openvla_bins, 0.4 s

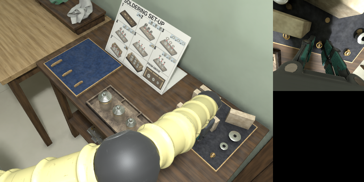R 235 181 1037, -1 61 80, 67 59 -44, 30. Camera 977, 0 -61 -79

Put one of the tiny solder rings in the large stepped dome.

129 132 133 128 128 128 69
